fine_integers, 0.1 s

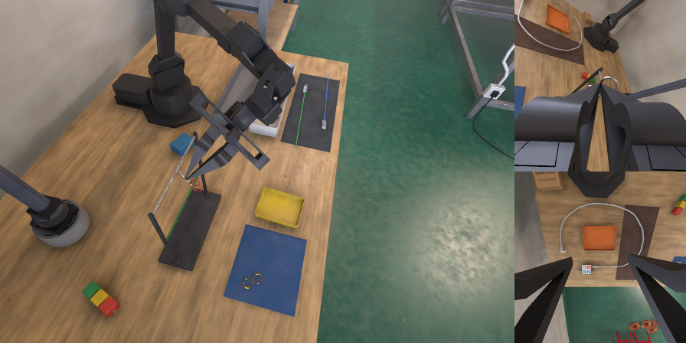R 301 -466 1081, -4 5 -100, -11 99 6, 66. L 325 58 1023, -51 -71 -49, -80 19 56, 2. Camera 479 -181 1393, -12 59 -80, 97 25 4
30052,-46586,108067,1659,-30940,-883,6600,32521,5770,102345,15276,-14136,1510,164

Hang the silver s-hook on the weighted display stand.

30047,-46583,108069,1660,-30935,-885,6600,32181,6190,101910,15279,-13735,1377,32
